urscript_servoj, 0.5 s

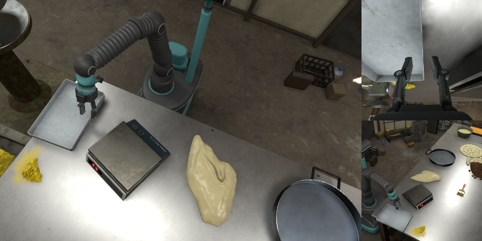R joints 15 9 80 6 73 -19, 611 -118 70, 34 2 -94, -6 100 0, 38. Torso joints 155. Camera 952 331 1014, -45 -7 -89, -38 92 12
servoj([0.2557, 0.1568, 1.3897, 0.1134, 1.2664, -0.3308])
rq_move(155)
set_torso([0.155])

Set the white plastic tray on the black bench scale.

servoj([0.2451, 0.1850, 1.4618, 0.1142, 1.1632, -0.3326])
